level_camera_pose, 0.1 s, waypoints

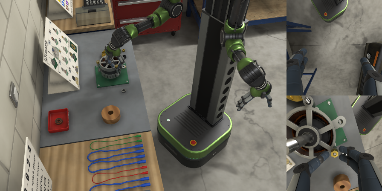R -197 1302 1353, 6 100 -1, 98 -6 -18, 23, tips 0 -21 145, 12 20 146, -12 19 146. L 493 1184 938, 0 100 0, 100 0 6, 126, tips 0 75 145, 12 -74 147, -12 -74 147. Base. Camera 1439, -2 76 65, 100 3 0
R451826588506600499598494482023t500500500i500500500m500500500 L623796485500600500600500506126t500500500i500500500m500500500 B500500500

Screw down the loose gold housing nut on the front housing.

R451826588504600502591495540015t500504500i500496500m500497500
